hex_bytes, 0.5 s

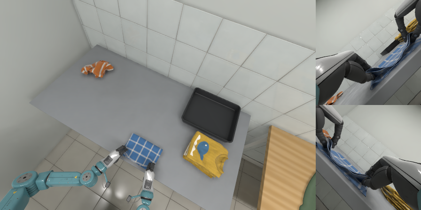R 25 884 86, 16 69 71, 15 -72 67, 0, tips 16 37 125, 21 50 126, 4 47 125. L -131 884 168, 47 69 55, -45 72 -53, 0, tips 16 -37 125, 22 -53 126, 4 -50 127. Base. Camera 1692, 6 88 47, 100 -7 0

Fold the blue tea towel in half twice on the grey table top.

7E985880D800800800BCE7F16DE83780A9278248018F38167E97AB80F800800800BC87FE8E481780673180A80072980A800800800
